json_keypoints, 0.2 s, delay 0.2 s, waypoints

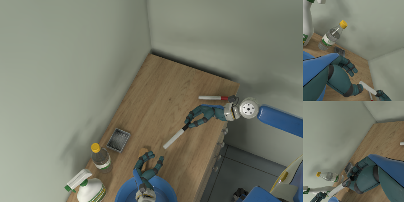R 507 -14 965, 17 98 -7, 85 -19 -50, 6, tips 16 35 124, 24 56 125, 6 54 125. L 502 171 984, 14 -99 -9, -86 -16 49, 34, tips 15 -23 124, 23 -71 125, 7 -72 125. Base. Camera 119 457 2247, 38 -30 -87, -71 -70 -7
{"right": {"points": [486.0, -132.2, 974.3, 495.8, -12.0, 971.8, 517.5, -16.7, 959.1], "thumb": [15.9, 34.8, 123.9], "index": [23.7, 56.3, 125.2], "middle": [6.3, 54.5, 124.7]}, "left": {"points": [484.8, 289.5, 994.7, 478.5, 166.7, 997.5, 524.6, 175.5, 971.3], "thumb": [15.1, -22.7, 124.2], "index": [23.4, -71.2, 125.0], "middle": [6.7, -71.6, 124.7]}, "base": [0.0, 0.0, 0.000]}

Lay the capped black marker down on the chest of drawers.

{"right": {"points": [483.2, -152.4, 962.0, 495.1, -32.6, 958.3, 512.1, -36.3, 948.4], "thumb": [15.0, 56.0, 115.8], "index": [21.2, 44.8, 120.4], "middle": [5.1, 45.8, 120.7]}, "left": {"points": [484.0, 311.7, 1016.0, 477.3, 188.9, 1018.8, 523.5, 197.5, 992.9], "thumb": [15.0, -22.7, 124.2], "index": [23.6, -71.8, 125.0], "middle": [6.6, -71.7, 124.8]}, "base": [0.0, -0.6, 0.000]}
